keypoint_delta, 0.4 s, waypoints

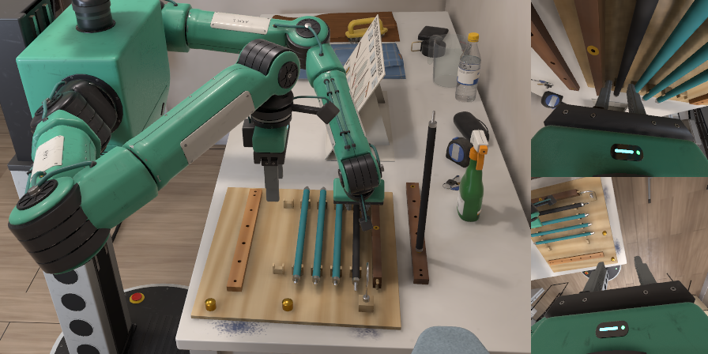R -16 621 886, 0 100 0, -11 0 -99, 55. L 172 945 1242, 7 82 56, -99 0 12, 29. Base. Camera 1757, -3 57 82, 100 5 0

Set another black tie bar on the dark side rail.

R500500500500500500500500500 L502529525 B500500500
